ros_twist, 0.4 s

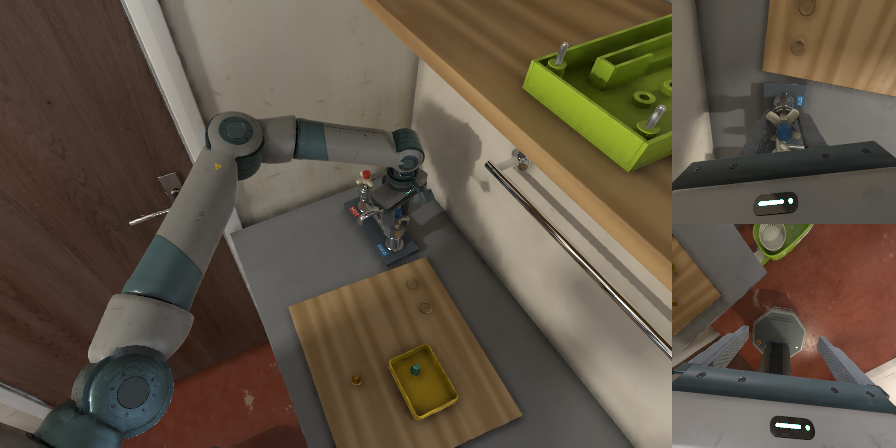R 362 3 328, 0 0 -100, 0 -100 0, 128. L 301 841 97, 0 0 -100, -49 -87 0, 43. Camera 431 201 956, -26 55 -79, 93 36 -5

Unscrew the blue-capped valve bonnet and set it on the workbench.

right_twist: {linear: {x: 0.000, y: 0.000, z: 0.000}, angular: {x: 0.00, y: 0.00, z: 0.00}}
right_gripper: {position: 0.128}
left_twist: {linear: {x: -0.003, y: 0.000, z: 0.001}, angular: {x: 0.00, y: 0.00, z: 2.08}}
left_gripper: {position: 0.033}
